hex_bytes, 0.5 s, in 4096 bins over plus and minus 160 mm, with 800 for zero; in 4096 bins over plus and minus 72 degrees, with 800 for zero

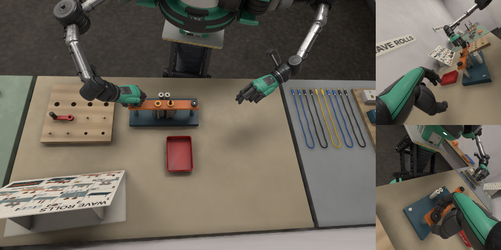R -149 785 435, 1 100 1, 89 -1 46, 36, tips 15 21 124, 24 72 125, 6 72 126, -10 40 66, -21 39 59. L 299 749 454, -42 87 -27, 74 50 46, 50, tips 15 -14 124, 24 -79 126, 6 -79 126, -10 -41 66, -22 -39 59. Base. Camera 924, 9 91 40, 100 -9 0

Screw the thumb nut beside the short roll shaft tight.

80280C8077FE7FC907CA480282F8008007A98008007E07F68008008008008008008008008008008008007A1800800800800800800800800800800800800800800800800800800
